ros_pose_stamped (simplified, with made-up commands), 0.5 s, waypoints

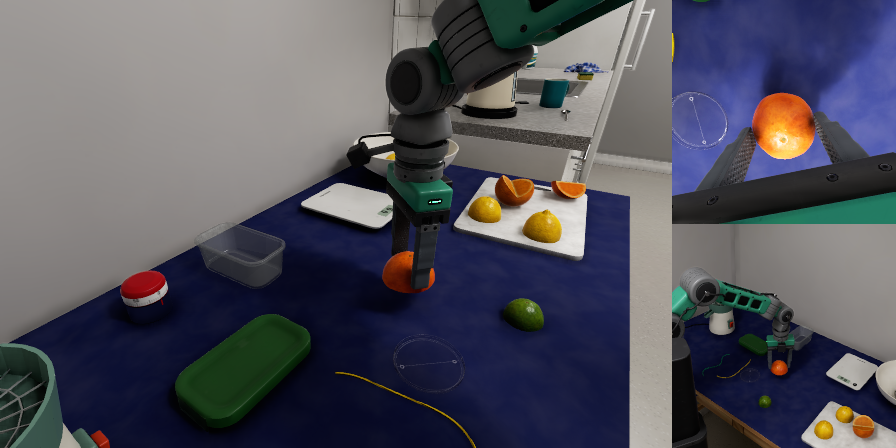R 139 -520 70, 0 -1 -100, -30 -95 1, 71. Camera 456 -169 388, -42 -77 -47, -87 49 -2
pose: {position: {x: 0.1388, y: -0.5203, z: 0.0701}, orientation: {x: 0.988, y: -0.151, z: -0.002, w: 0.005}}
gripper: {position: 0.0709}

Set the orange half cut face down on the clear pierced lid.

pose: {position: {x: 0.1924, y: -0.4099, z: 0.0880}, orientation: {x: 0.989, y: -0.151, z: -0.001, w: 0.000}}
gripper: {position: 0.0673}
